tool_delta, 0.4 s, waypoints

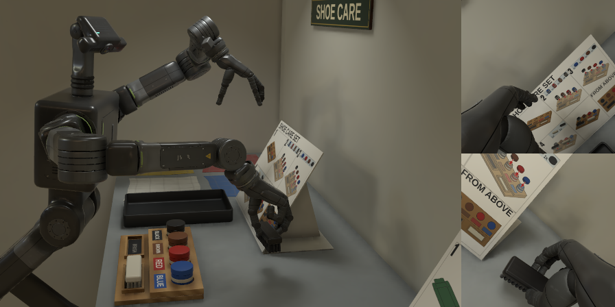R 91 492 1169, 1 100 0, 97 -1 25, 28, tips 15 25 124, 23 68 125, 6 67 125, -10 42 56, -22 42 51. L 27 249 1541, 0 100 0, -100 0 2, 96, tips 15 12 123, 21 -106 124, 4 -106 125, -13 -107 122, -28 -104 102. Base. Camera 602, 0 25 97, 100 0 0

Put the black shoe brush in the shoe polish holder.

R554365491501501513485t504534486i498482495m499483493r500500500l501499501 L500500500500500500500 B500500500
